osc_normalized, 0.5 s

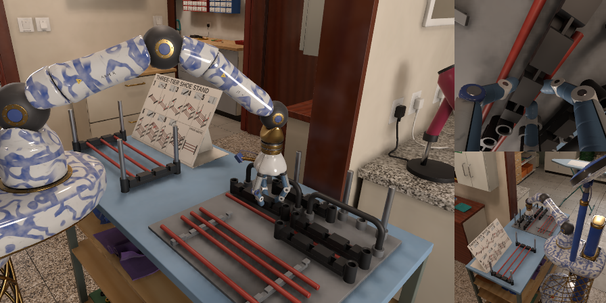R 577 -285 843, 0 0 -100, 100 1 0, 31, tips 0 -26 146, 18 12 145, -19 14 145. Base. Camera -102 -852 1366, 62 68 -40, 74 -67 2

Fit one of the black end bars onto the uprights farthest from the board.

[0.001, 0.000, 0.119, 0.000, 0.000, 0.000, 0.88, 0.000, 0.019, -0.009, 0.018, -0.027, 0.007, -0.024, -0.030, 0.012, 0.000, 0.000, 0.000]
